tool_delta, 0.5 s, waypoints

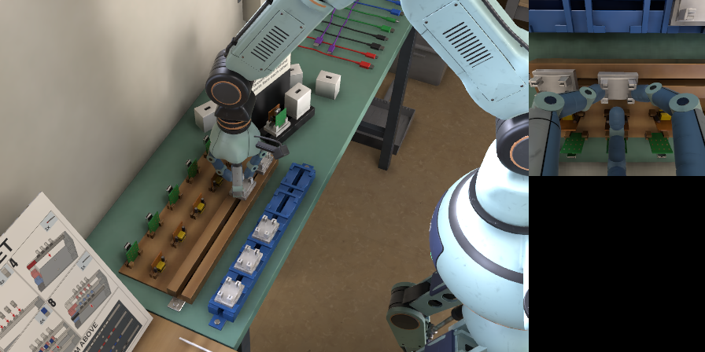R -54 982 827, 0 100 0, -82 0 -57, 27, tips 0 -24 146, 21 15 146, -13 7 143. Base. Camera 1031, 0 76 65, 100 0 0

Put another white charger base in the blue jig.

R512492474500501500484t500508497i492490496m501500500
